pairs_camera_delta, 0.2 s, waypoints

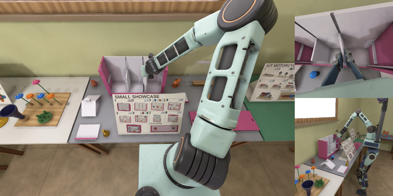R -13 -170 840, -17 -5 98, 97 -21 16, 7. Base. Camera 810, 0 -56 -83

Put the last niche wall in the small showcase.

position x=+1 y=-3 z=+1 rotation rx=-0.3 ry=+0.1 rz=-0.1 grip=-7 | base forward=+0 left=+0 turn_left=+0.0
